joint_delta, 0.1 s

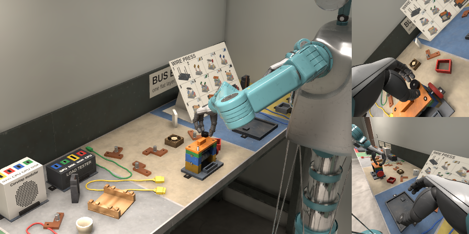R joints 1 32 2 126 72 -83 9, 333 -173 192, -29 50 -82, 87 50 0, 72, tips 15 3 124, 24 90 126, 7 90 125. L joints 43 71 -68 129 29 -59 63, 393 275 135, 0 0 -100, -99 12 0, 32, tips 16 -23 124, 24 -70 125, 7 -71 125. Torso joints 432. Base. Camera -530 1637 1002, 55 -71 -44, -78 -62 1

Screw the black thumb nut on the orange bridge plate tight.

R501500500500500500500501t500500500i500501500m500500500 L493404507513419241757499t500500500i500500500m500501500
